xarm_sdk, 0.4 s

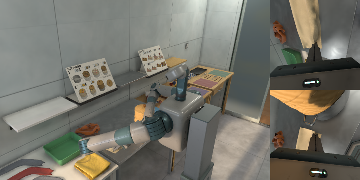R 517 -136 27, 58 -14 -80, -81 -16 -56, 2. L 513 115 27, 57 3 -82, -82 -4 -57, 2. Base. Camera -455 1052 1126, 58 -71 -40, -77 -64 1
right.set_servo_cartesian([516.6, -135.8, 27.0, -144.8, -11.9, -87.0])
right.set_gripper_position(11)
left.set_servo_cartesian([512.5, 115.4, 26.6, -144.9, 0.2, -87.0])
left.set_gripper_position(12)
base.move(0.0, 0.0, 0.0)

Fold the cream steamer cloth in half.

right.set_servo_cartesian([515.9, -135.6, 26.4, -144.8, -11.9, -87.0])
right.set_gripper_position(0)
left.set_servo_cartesian([512.6, 114.9, 25.8, -144.9, 0.3, -87.0])
left.set_gripper_position(0)
base.move(0.0, 0.2, 0.0)
